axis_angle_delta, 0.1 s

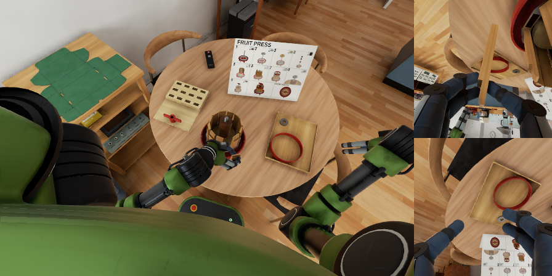R 491 -439 1000, 30 12 -95, -38 93 0, 55, tips 0 -36 145, 12 36 147, -12 35 147. L 339 -19 964, 30 -63 -71, 89 46 -4, 5, tips 0 11 143, 12 -12 146, -12 -9 145. Base. Camera 90 17 1619, 41 12 -90, 29 -96 0

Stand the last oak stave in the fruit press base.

right position: 0.0 0.0 0.0; gripper: 5.5; thumb: 0.0 -0.1 0.0; index: 0.0 0.0 0.0; middle: 0.0 0.0 0.0
left position: 2.7 1.9 -2.1; rotation: 0.42 0.90 0.09 5.1; gripper: 0.0; thumb: 0.0 -2.2 -1.2; index: 0.0 2.6 -1.4; middle: 0.0 1.9 -1.0
base: 0.0 0.0 0.0
